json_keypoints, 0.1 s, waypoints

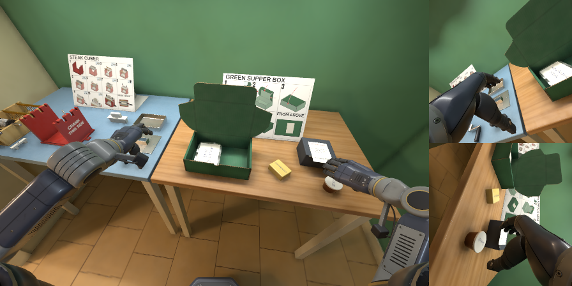R 443 -444 960, 56 -43 -71, 61 79 1, 82, tips 15 -2 124, 21 95 125, 4 95 125, -13 96 122, -28 95 107. L 495 232 1051, 37 -3 -93, -92 8 -38, 96, tips 15 13 123, 21 -106 124, 4 -107 125, -12 -107 121, -28 -104 102. Base. Head 0 45. Camera 113 -1 1459, 71 0 -71, 0 -100 0
{"right": {"points": [375.6, -392.3, 1045.0, 411.6, -484.0, 959.6, 474.0, -403.5, 960.2], "thumb": [15.4, -1.6, 124.4], "index": [20.9, 95.2, 125.4], "middle": [4.2, 95.4, 125.3], "ring": [-12.5, 96.3, 121.8], "little": [-27.9, 95.4, 106.9]}, "left": {"points": [450.0, 236.1, 1162.0, 441.4, 236.4, 1029.0, 548.5, 227.4, 1072.6], "thumb": [15.3, 12.7, 122.9], "index": [21.4, -105.7, 124.0], "middle": [3.7, -106.5, 125.1], "ring": [-12.5, -107.1, 121.4], "little": [-28.3, -104.0, 102.5]}, "base": [0.0, 0.0, 0.000], "head": [-0.001, 0.785]}

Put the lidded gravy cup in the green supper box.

{"right": {"points": [377.8, -393.7, 1020.7, 413.6, -485.9, 935.8, 476.0, -405.6, 935.9], "middle": [4.1, 95.2, 125.3], "ring": [-12.6, 96.1, 121.8], "little": [-28.0, 96.3, 106.8]}, "left": {"points": [451.2, 237.6, 1162.8, 441.3, 236.8, 1029.8, 548.9, 228.8, 1072.5], "thumb": [15.2, 12.6, 122.9], "index": [21.3, -105.6, 124.0], "middle": [3.6, -106.3, 125.1], "ring": [-12.5, -106.9, 121.5], "little": [-28.2, -103.6, 102.8]}, "base": [0.3, 0.3, 0.000], "head": [0.004, 0.782]}
